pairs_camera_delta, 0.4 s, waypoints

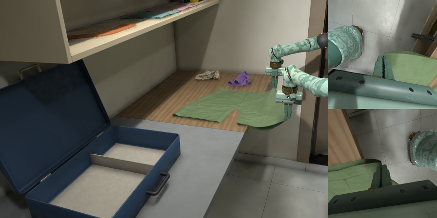R 671 -138 1926, 9 92 39, 90 9 -43, 3. L 590 33 1517, 8 91 41, -91 -10 41, 3. Base. Camera 748, -9 -92 -39

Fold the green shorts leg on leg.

R: position x=-15 y=-28 z=-6 rotation rx=+0.1 ry=+0.0 rz=+0.0 grip=-3 | L: position x=-30 y=-65 z=-17 rotation rx=-0.5 ry=+0.1 rz=+0.1 grip=+3 | base forward=+0 left=+0 turn_left=+0.0
